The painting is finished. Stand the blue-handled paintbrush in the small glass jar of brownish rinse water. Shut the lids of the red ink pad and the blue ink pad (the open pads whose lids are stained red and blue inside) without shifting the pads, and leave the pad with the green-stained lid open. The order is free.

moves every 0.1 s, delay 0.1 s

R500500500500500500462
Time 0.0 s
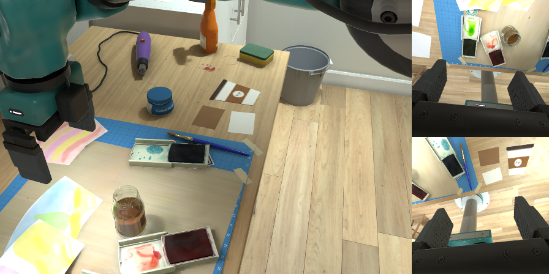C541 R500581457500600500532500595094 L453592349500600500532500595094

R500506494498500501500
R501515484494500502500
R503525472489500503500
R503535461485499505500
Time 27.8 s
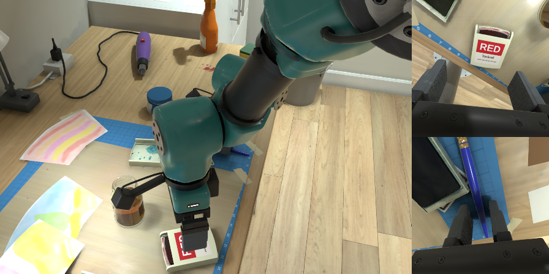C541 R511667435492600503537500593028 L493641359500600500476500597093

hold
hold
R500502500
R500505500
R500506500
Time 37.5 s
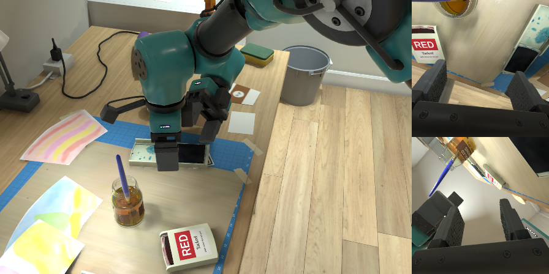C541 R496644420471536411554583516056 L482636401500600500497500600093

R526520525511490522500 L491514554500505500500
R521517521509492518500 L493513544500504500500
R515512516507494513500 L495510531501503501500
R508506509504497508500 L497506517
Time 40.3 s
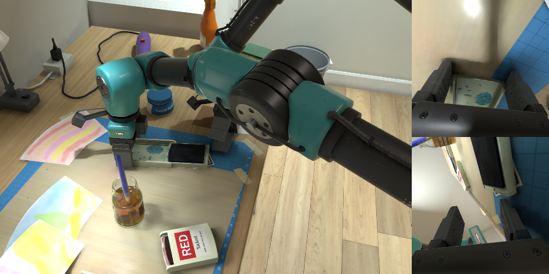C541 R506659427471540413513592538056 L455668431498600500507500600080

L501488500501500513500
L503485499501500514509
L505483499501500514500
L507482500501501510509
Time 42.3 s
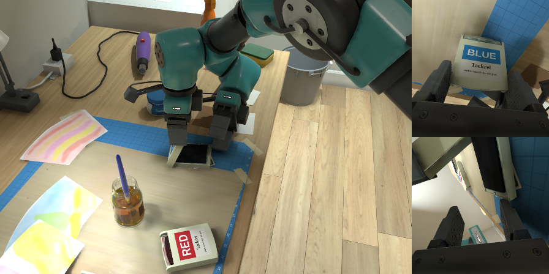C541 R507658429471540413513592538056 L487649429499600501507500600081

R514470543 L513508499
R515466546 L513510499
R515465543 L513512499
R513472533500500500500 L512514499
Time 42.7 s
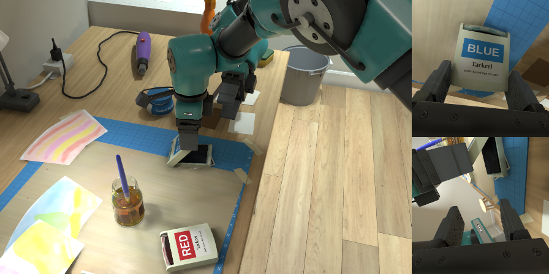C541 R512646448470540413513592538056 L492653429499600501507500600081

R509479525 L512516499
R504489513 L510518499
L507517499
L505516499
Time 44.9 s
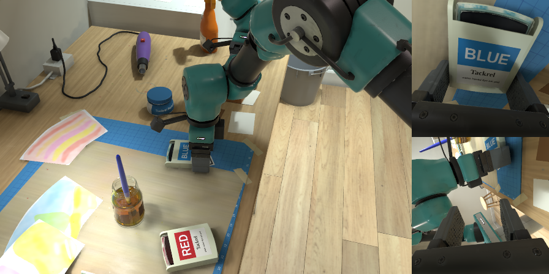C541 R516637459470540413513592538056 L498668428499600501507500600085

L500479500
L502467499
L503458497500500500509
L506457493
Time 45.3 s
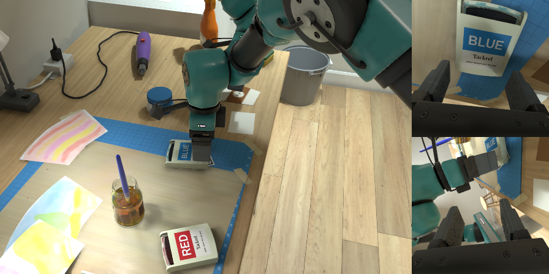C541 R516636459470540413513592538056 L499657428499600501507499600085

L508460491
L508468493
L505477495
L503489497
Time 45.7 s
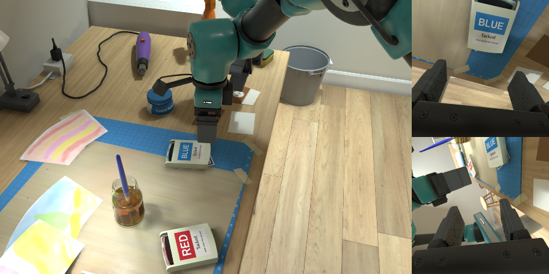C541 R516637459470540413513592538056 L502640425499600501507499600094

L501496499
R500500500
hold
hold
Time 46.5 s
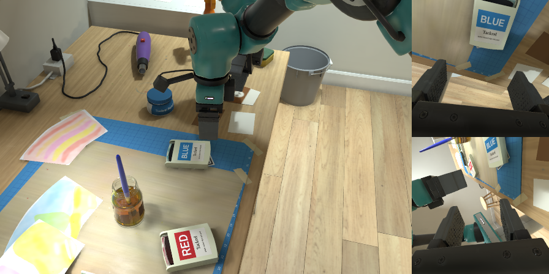C541 R516636459470540413513592538056 L502639424499600501507500600094

done
